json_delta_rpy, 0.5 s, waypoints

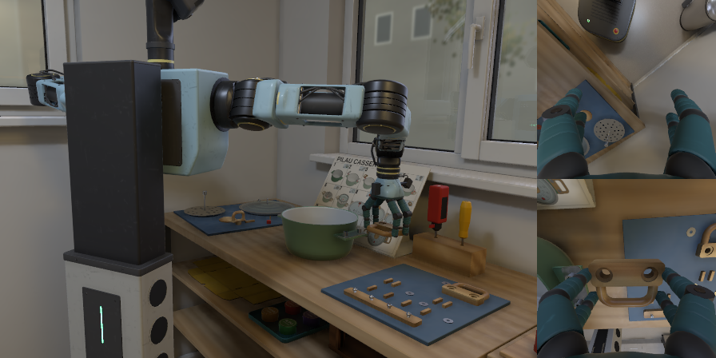R 369 -483 132, 0 0 -100, -53 -85 0, 86, tips 19 -50 131, 19 52 131, -19 49 131, -19 -48 132. L 349 286 289, -1 0 -100, -30 95 0, 112, tips 19 66 131, 19 -66 131, -19 -66 131, -19 66 131. Base. Camera -799 -678 446, 89 42 -16, 42 -91 1

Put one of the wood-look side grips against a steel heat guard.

{"right": {"position": {"x": 3.1, "y": 32.4, "z": 13.2}, "rotation": {"roll": 0.5, "pitch": 0.0, "yaw": 50.4}, "grip": 0.64, "thumb": {"thumb_x": -0.1, "thumb_y": 16.8, "thumb_z": 0.5}, "index": {"index_x": 0.0, "index_y": -25.5, "index_z": -0.2}, "middle": {"middle_x": 0.0, "middle_y": -23.3, "middle_z": -0.4}, "ring": {"ring_x": 0.0, "ring_y": 21.1, "ring_z": -0.4}}, "left": {"position": {"x": 0.1, "y": -0.1, "z": 0.0}}, "base": {"forward": 0.0, "left": 0.2, "turn_left": 0.0}}
